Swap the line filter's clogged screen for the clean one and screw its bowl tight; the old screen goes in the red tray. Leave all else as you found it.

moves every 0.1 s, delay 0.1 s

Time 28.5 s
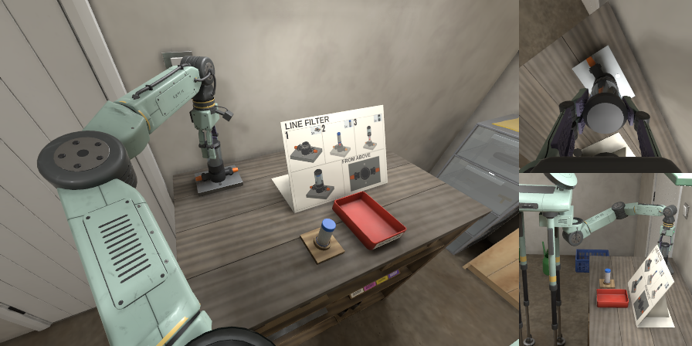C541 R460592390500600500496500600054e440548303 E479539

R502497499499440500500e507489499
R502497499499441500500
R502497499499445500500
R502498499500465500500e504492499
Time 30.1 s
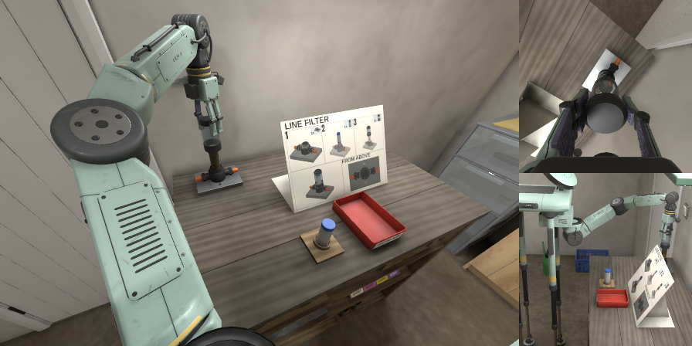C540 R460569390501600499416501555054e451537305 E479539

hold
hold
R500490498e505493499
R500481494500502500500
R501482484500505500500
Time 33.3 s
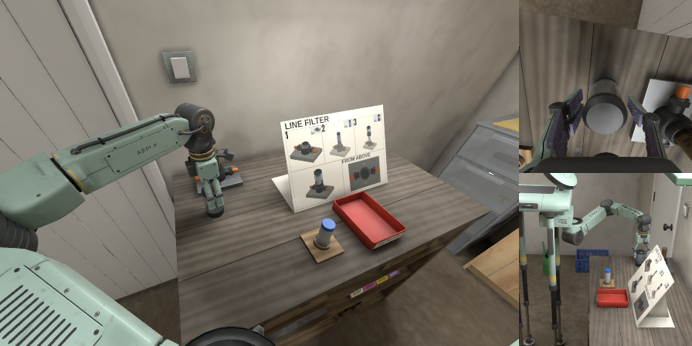C540 R464610352500600499450501587072e418553275 E479539

R500467502
R499465506500500500497
R499466518e513484513
R498468531500500500495e519485524
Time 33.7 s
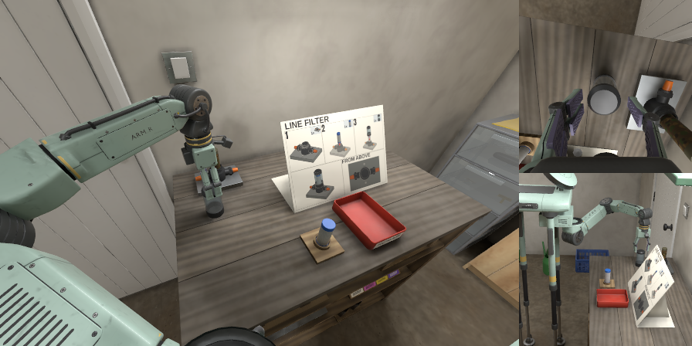C540 R463597354500600500450501587070e421548277 E479539

R497471543
R496476548500500500497
R496479552
R496483552
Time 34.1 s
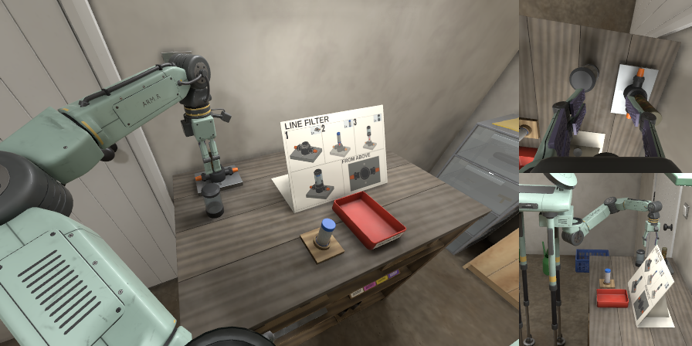C540 R462585371501600499450502587064e432545292 E479539

R496492544e531500535
R497502535
R498511523
R499518512501500501497
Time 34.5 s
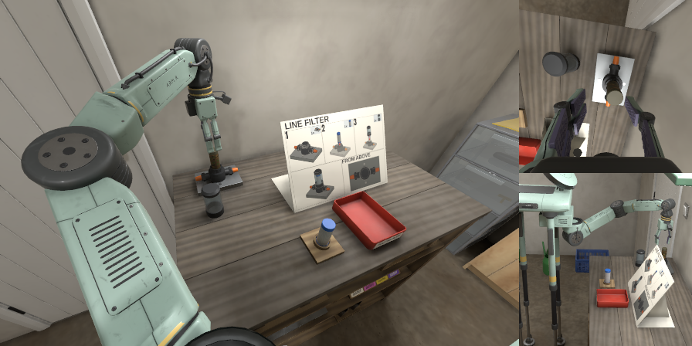C540 R460583388501600499450502587064e442547304 E479539

R499513504
R499506501
hold
hold
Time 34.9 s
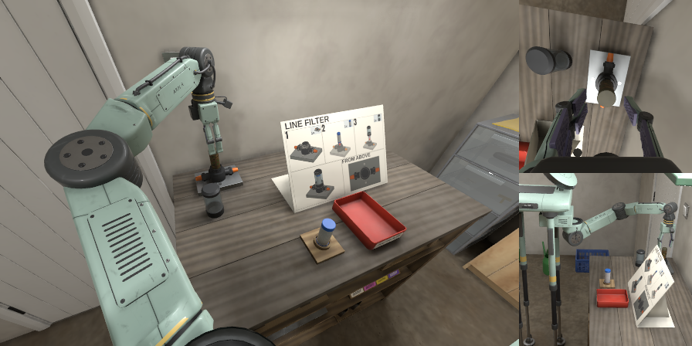C540 R460587389501600499450501587061e441549305 E479539

hold
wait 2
R500511501500500500497
R500522501500500500487
R499529501
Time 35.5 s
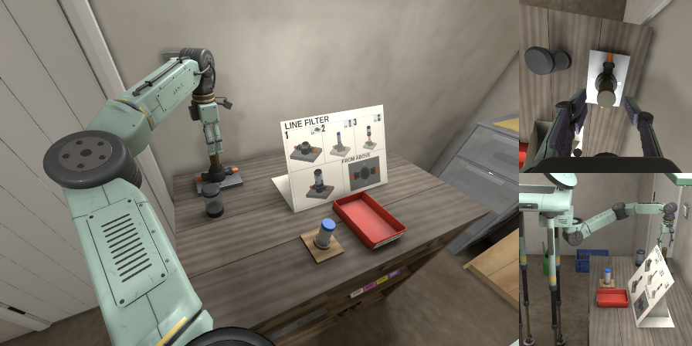C540 R460590390500600499450501587058e440551305 E479539

R499526500e492509497
R500516500
R501506500
hold
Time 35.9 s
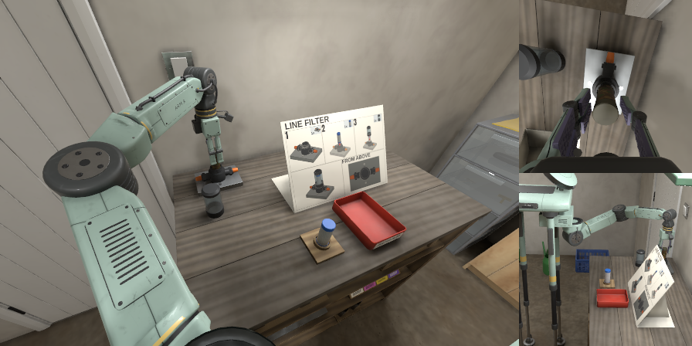C540 R460599390500600499450501587048e438553304 E479539

R500500500500500500460
R500500500500500500460
R500500500500500500460
R500500500500500500460
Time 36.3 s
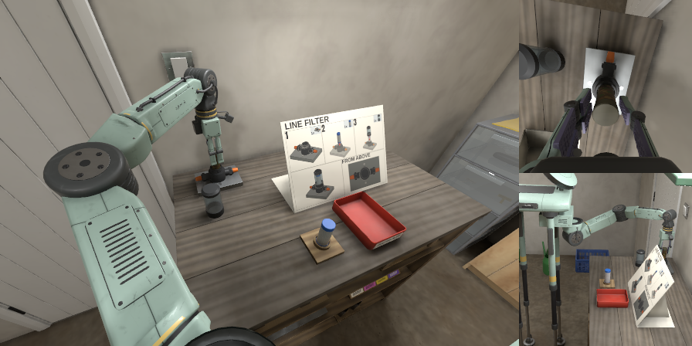C540 R460599390500600499450501587039e438553304 E479539

R500500500500500500465
hold
hold
hold
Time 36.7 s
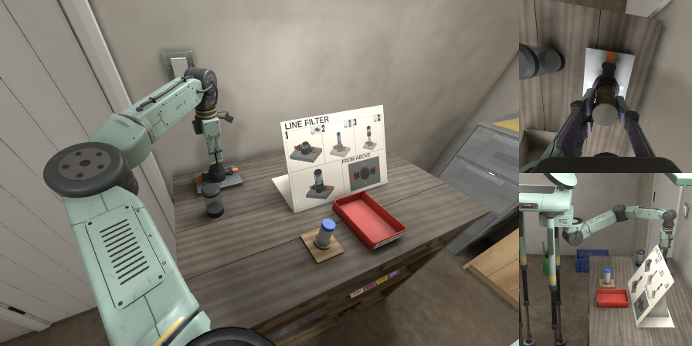C540 R460599390500600499450501587032e438553304 E479539

R500492500500512500500
R500483500500525500500
R502476499500533500500
R506476496500536500500e505491500
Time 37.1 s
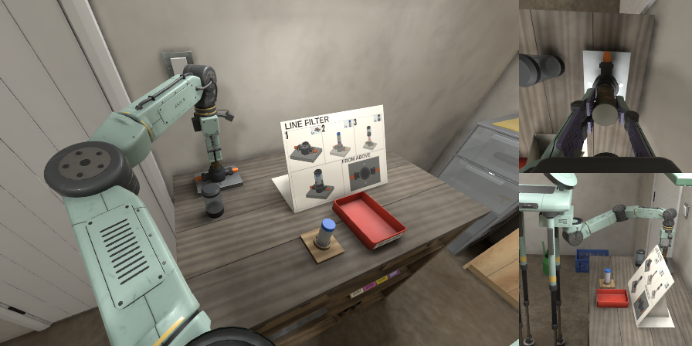C540 R460594390500600499470501596032e439553305 E479539

R518480488500539500500e501490496
R530485478500542500500e495494492
R538492471499539500500e493497491
R543497468499536500500e493499493
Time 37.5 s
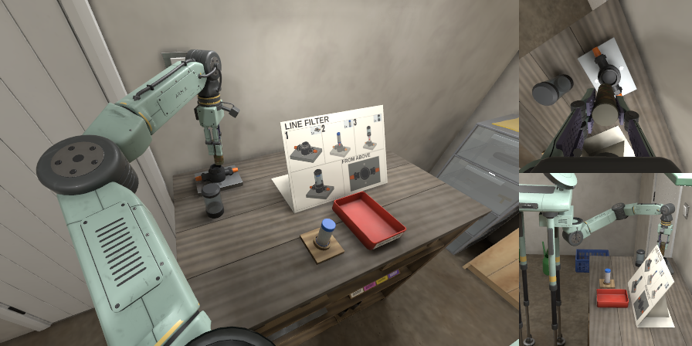C540 R469587384500600500526500597032e437550302 E479539

R544501468499531499500e495500496
R547503467499530499500e497502498
R545503468499529499500e500504502
R548502468499530499500e503504505
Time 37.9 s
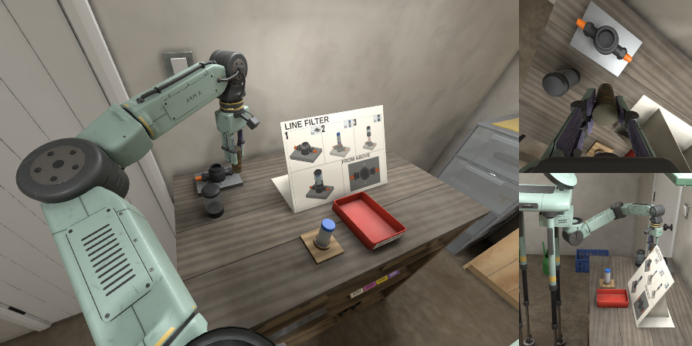C540 R487587371500600500565500576032e436550301 E479539

R548502470499529500500e507503509
R549503471499530500500e512503513
R551503473499530500500e516503516
R551503476499530499500e520504519
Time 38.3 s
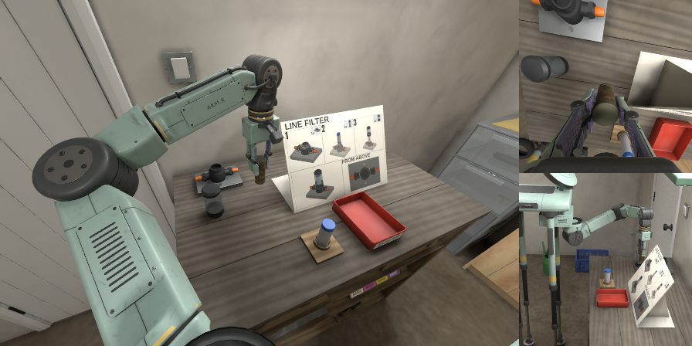C540 R507588359500600500591501542032e440551305 E479539

R553503479500530499500e524504521
R554503482500530499500e529504523
R553503485500530500500e535503524
R555502486500531500500e539503524
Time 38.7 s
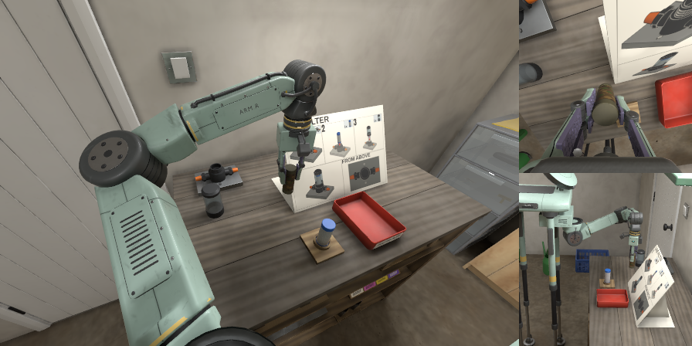C540 R529589351500600500600500501032e452552315 E479539

R556503488500530499500e542504523
R556503490500529499500e545504521
R556503492500530499500e548504519
R556502494500530499500e550504516
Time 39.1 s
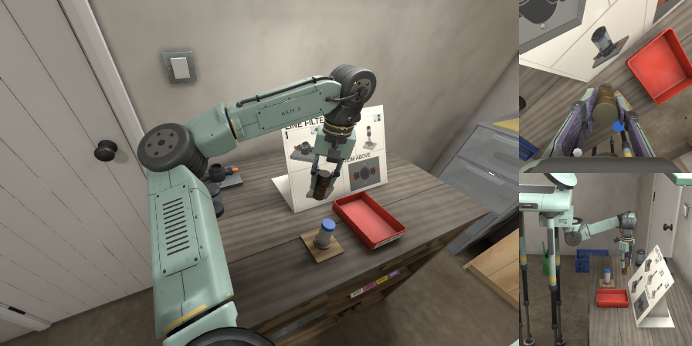C540 R551590346500600499591500459032e471553324 E479539

R556503494500529499500e550505513
R555505494500528499500e550505510
R551508494501526499500
R544510495501523499500
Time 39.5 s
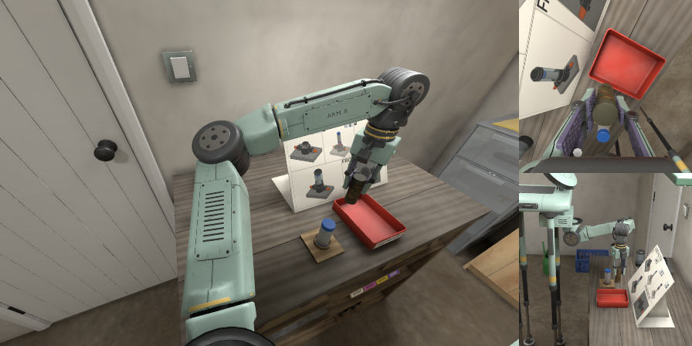C540 R574592344500600499567499426032e491555328 E479539

R532513497501517499500
R519515498500510500500
R506511500
R501504500
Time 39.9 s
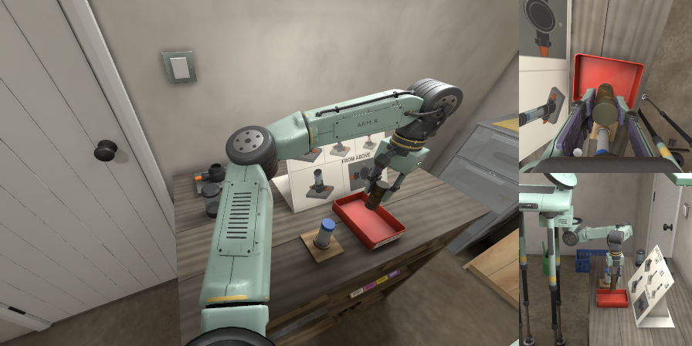C540 R586597342500600499550499413032e500559329 E479539

hold
R500499500
hold
hold
R500507500
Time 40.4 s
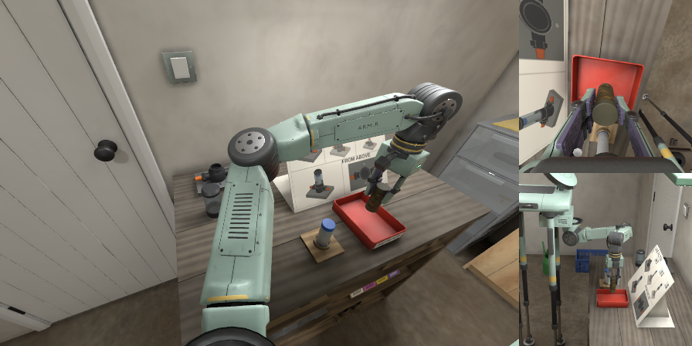C540 R586598343500600499550499413032e500559329 E479539

R500516500
R500526500e495510503
R500530500500500499500
R500529500
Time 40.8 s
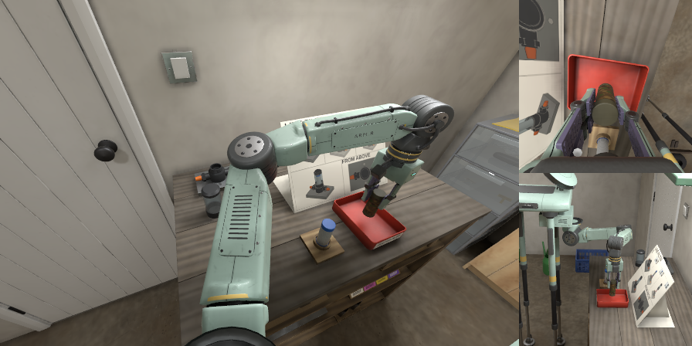C540 R586607343500600499550499413032e498563330 E479539

R500525500
R500515500
hold
hold
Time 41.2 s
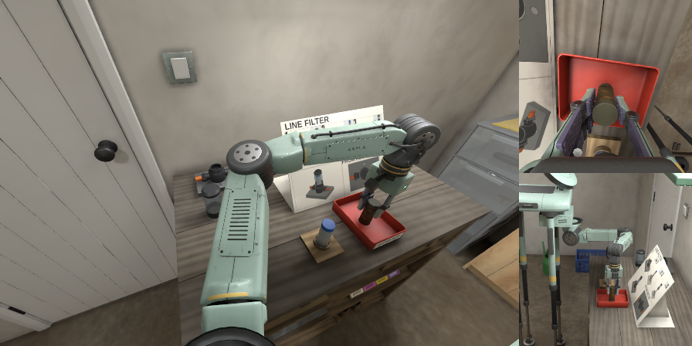C540 R586613343501600499550499413032e497567331 E479539

R500501500500500500518
hold
R500500500
hold
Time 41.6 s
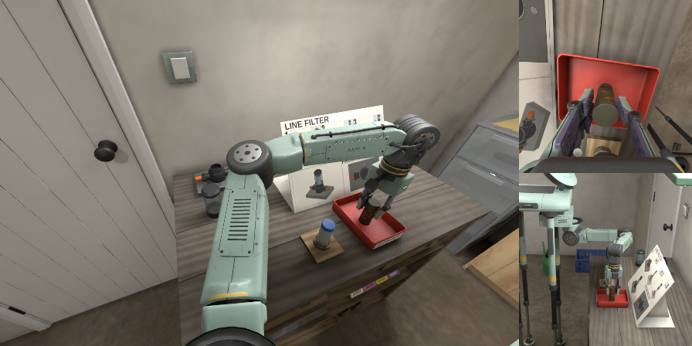C540 R586614342500600499550499413046e497567331 E479539

hold
hold
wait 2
R500488500
R499476500
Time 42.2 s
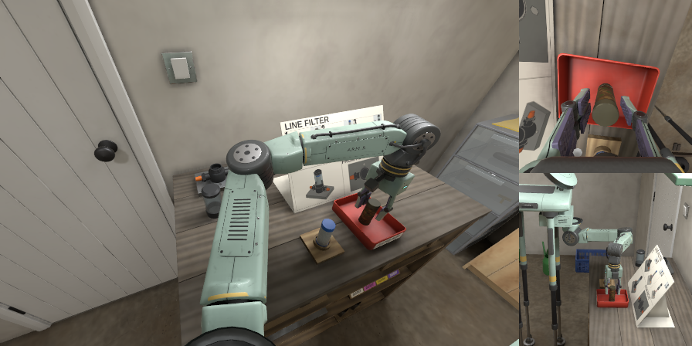C541 R586612342500600499550499413050e497567331 E479539

R498469499e501482496
R494471497500500501504
R482473490
R469479482500500500507
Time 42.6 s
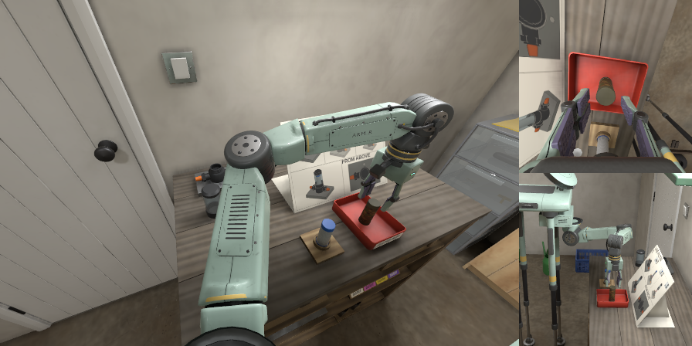C540 R583600341500600499550500413054e495560330 E479539

R458484476e458492495
R453488472499500500505e453494493
R452492471e453494490
R451496471499500501504e450487484
